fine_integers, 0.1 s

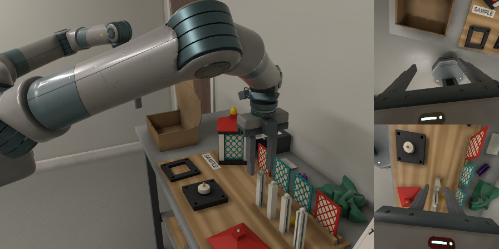R 618 -449 151, -1 1 -100, 93 -36 -1, 48. L 537 121 238, 0 0 -100, 0 -100 0, 128. Base. Camera -9 -923 633, 57 72 -40, 77 -64 -5
61796,-44906,15141,-25847,-17714,17,4829,53738,12118,23782,-31393,6,10,12800,0,0,0

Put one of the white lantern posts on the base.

61941,-45215,11684,-25906,-17769,26,4829,53746,12132,23769,-31401,7,4,12800,0,0,-1
